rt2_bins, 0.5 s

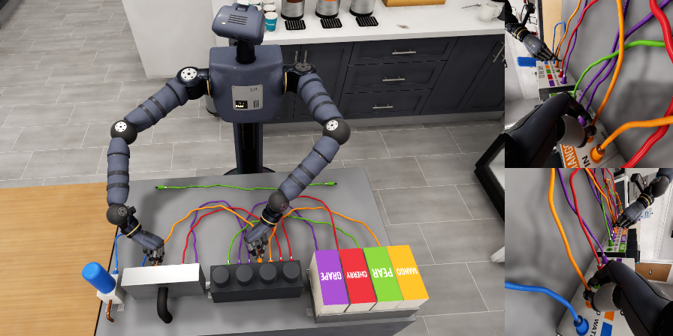R 693 -366 922, 62 -5 -79, -2 100 -8, 0, tips 15 47 122, 15 64 127, 7 45 63, -10 43 56, -22 42 51. L 687 12 922, 64 14 -75, 0 98 17, 0, tips 15 -39 124, 16 -57 126, 7 -45 63, -10 -43 56, -22 -42 51. Base. Camera 1167 -15 2052, -62 2 -79, 5 100 -2

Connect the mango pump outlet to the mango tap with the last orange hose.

0 141 123 125 128 128 128 255 128 128 128 128 128 128 128 128 128 128 128 128 128 128 128 143 132 125 128 128 128 255 128 128 128 128 128 128 128 128 128 128 128 128 128 128 128 128 128 128
